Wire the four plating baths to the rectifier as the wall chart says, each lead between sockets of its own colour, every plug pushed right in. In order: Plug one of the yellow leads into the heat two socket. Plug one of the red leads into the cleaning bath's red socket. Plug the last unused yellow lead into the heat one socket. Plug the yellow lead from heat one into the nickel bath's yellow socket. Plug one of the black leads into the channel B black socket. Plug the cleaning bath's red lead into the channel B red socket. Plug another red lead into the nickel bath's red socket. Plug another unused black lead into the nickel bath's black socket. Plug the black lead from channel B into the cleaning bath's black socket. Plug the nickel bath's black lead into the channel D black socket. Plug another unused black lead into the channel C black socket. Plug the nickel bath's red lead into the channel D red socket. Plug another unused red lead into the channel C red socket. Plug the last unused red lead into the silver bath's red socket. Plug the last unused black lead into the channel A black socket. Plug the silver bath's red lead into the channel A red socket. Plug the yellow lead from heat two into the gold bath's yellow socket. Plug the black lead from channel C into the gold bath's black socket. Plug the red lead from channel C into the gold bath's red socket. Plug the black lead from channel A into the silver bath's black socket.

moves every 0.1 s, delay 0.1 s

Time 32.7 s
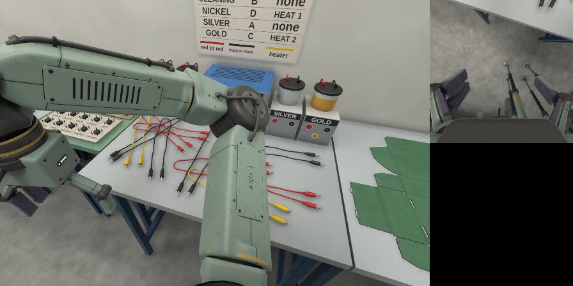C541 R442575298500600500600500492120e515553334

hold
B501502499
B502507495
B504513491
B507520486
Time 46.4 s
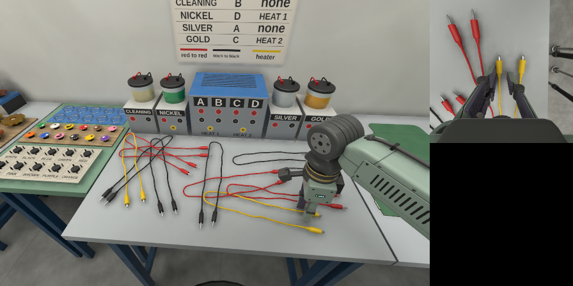C541 R563616319509600497473500404022e591561237

hold
hold
hold
hold
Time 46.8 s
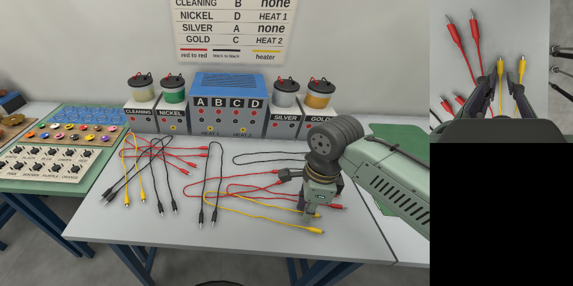C541 R563617319509600497473500404022e591561237

R502502501500501498500
R503504502499502497478
R503503502499501497500
hold
hold
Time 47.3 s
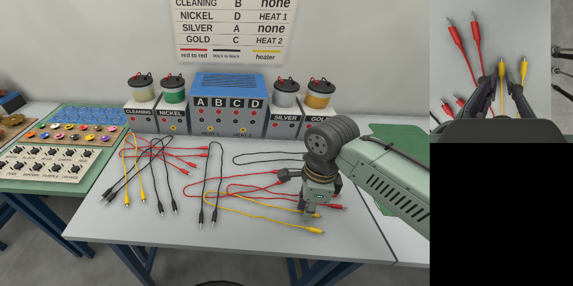C541 R564617319512599496471500404015e591560238

hold
hold
hold
hold
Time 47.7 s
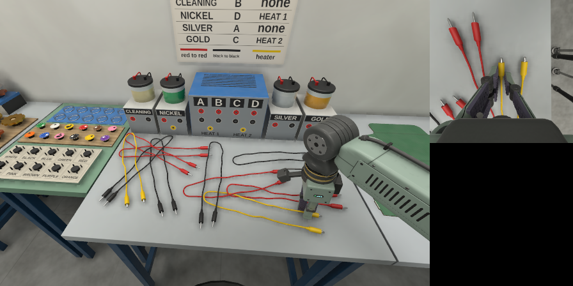C541 R564617319513599496472500404011e591560238

R496487501
R491473505500499500500
R484469516500492500500
R479474529499485499500e497483537
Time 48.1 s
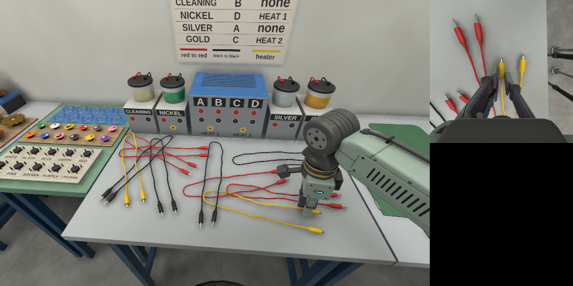C541 R563612320513599497472500404011e591557239

R475485540499481499500e496488549
R472493547500480499500e493491555
R472499548501480499500
R474499546500477499500
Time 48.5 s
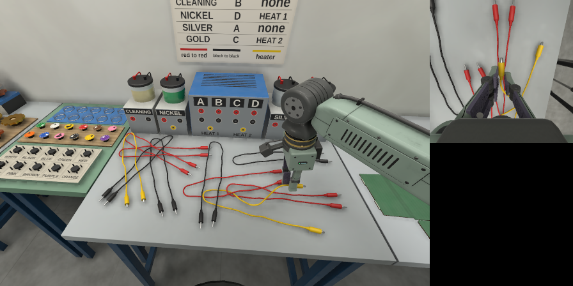C541 R553605335514599498496499400011e589552258

R484499529497465499500
R494500512494452499500e499509513
R500501501493444499500e502509501
R500500501492445499500e499494498
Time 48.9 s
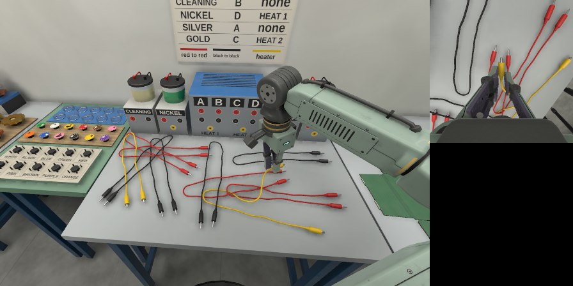C541 R546604348516599501542495410011e587554272

R494500509496461499500e496490504
R489499519500478500500e494493513
R486500524502488501500
R486499525502490501500
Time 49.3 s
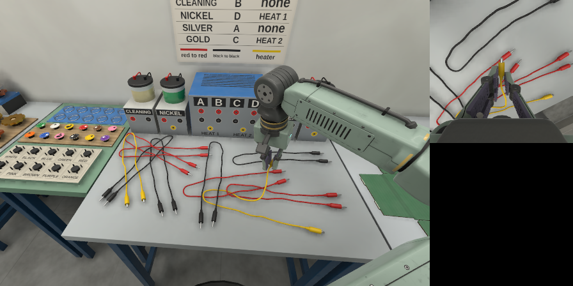C541 R544604351515599504585489448011e586552275

R486499524503490501500
R486499525503490501500
R486500524503490501500
R486500525503490502500e492502517
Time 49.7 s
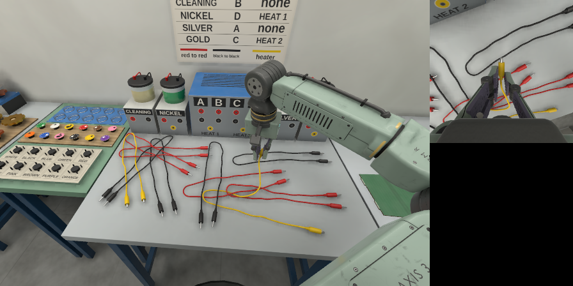C541 R538604362513599509591492460011e583554283

R486499524502490502500
R487499525502490502500
R487499525503490501500
R488501525503490501500
